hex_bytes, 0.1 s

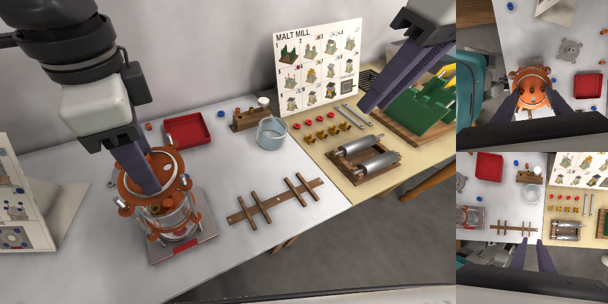R 255 203 276, -5 99 13, 94 0 33, 24. L -132 257 177, 0 100 0, -41 0 91, 69. Base. Head -4 51. Camera 522, 0 78 63, 100 0 0

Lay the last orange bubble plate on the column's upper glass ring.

800800800800800800CF07FF7FF8C4800800800884800800800800800
